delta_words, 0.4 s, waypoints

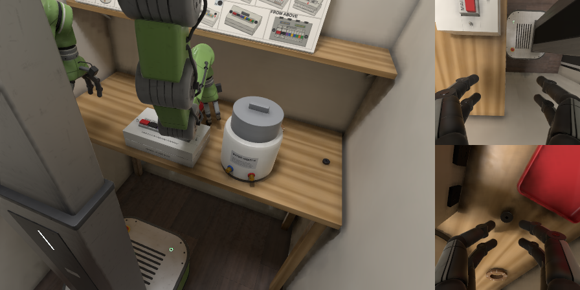R 33 615 840, 23 97 4, -17 0 99, 39, tips 19 -28 147, 18 27 147, -18 27 147, -18 -27 146. L -398 484 690, 0 100 0, -35 0 -94, 99, tips 18 58 147, 18 -58 147, -18 -57 147, -18 58 146. Base. Camera 1442, 6 68 73, 100 -8 0

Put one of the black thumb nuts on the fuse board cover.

R down 28 near 1t500500501i500500500m500500500r500500500 L right 0 tipaway 0 close 1i500500500m500500500r500500500 B500500500
